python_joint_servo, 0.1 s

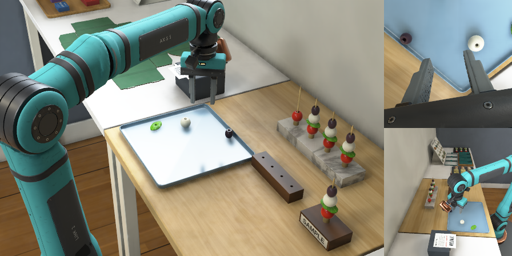R joints -28 -12 108 -3 89 -28, 466 202 99, -5 -9 -99, -83 56 -1, 41. Camera -93 -864 834, 37 74 -57, 90 -44 0
arm.servo_j([-0.493, -0.211, 1.879, -0.060, 1.559, -0.485])
arm.gripper.move(0.041)

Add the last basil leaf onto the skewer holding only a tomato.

arm.servo_j([-0.593, -0.287, 1.983, -0.003, 1.482, -0.187])
